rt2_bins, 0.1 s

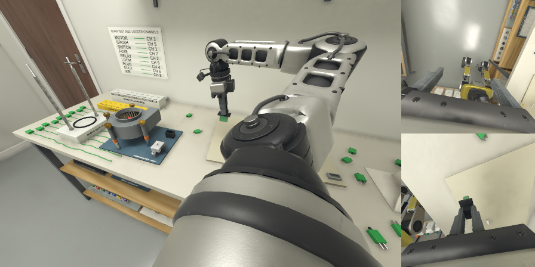R 193 -576 219, -21 -1 -98, 4 -100 0, 15. L 299 164 442, 0 0 -100, 0 -100 0, 110. Base. Head -66 38. Camera 75 -79 494, 32 -72 -61, -91 -41 0

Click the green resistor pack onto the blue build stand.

0 128 128 128 128 128 128 255 128 128 128 128 128 128 0 152 128 129 128 128
